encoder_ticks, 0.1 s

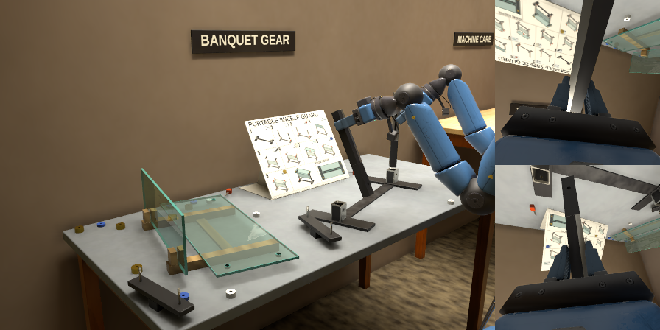R joints 6 21 130 24 -109 -17, 572 -186 270, 64 31 -70, -44 90 -1, 29. L joints -4 14 132 -1 -81 2, 615 186 300, 90 -4 -43, 3 100 -1, 29. Torso joints 551. Base. Camera -13 1429 532, 61 -75 -25, -78 -63 -2
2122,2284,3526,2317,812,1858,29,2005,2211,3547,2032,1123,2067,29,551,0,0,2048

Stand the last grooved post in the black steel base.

2120,2277,3534,2247,834,1907,1,2024,2152,3582,2033,1242,2061,0,551,0,0,2048
